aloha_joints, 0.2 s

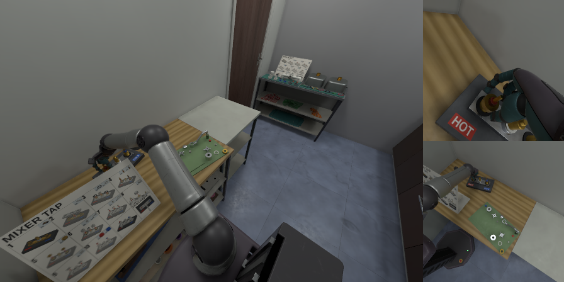R joints 12 65 28 55 -4 31 -30, 774 87 79, -2 8 -100, 89 46 2, 16, tips -2 25 125, 32 67 126, 6 45 70, -10 41 63, -21 40 56. Torso joints 685. Base. Camera -4 90 756, 46 -56 -68, -77 -64 0
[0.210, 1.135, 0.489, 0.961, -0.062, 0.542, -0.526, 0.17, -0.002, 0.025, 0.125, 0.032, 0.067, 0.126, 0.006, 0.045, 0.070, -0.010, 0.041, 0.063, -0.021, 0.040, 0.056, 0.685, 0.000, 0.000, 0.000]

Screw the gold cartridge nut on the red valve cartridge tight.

[0.210, 1.134, 0.488, 0.961, -0.062, 0.542, -0.526, 0.01, 0.002, 0.037, 0.125, 0.030, 0.056, 0.124, 0.006, 0.045, 0.070, -0.010, 0.041, 0.062, -0.021, 0.040, 0.056, 0.685, 0.000, 0.000, 0.000]
